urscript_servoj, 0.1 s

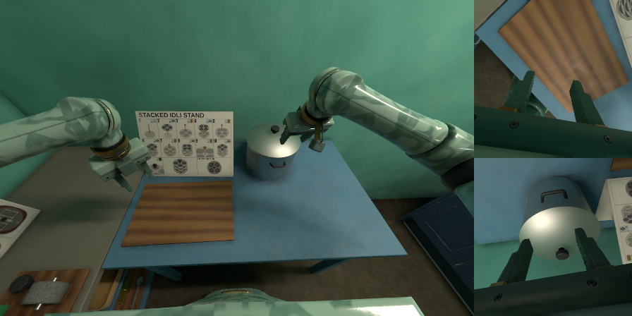R joints 76 44 -63 112 101 -116 92, 514 -197 292, 39 4 -92, -11 99 -1, 60. L joints 85 61 -81 120 123 -113 -42, 402 270 244, 1 0 -100, 67 -74 0, 50. Torso joints 387. Base. Head -2 47. Camera 129 -3 624, 68 -2 -73, -3 -100 0
servoj([1.3267, 0.7688, -1.1024, 1.9554, 1.7658, -2.0178, 1.6030]) # right
rq_move(116) # right
servoj([1.4844, 1.0623, -1.4195, 2.0928, 2.1398, -1.9698, -0.7406]) # left
rq_move(139) # left
set_torso([0.387])
set_base([0.000, 0.000, 0.0000])
set_head([-0.0338, 0.8211])

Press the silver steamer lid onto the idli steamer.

halt
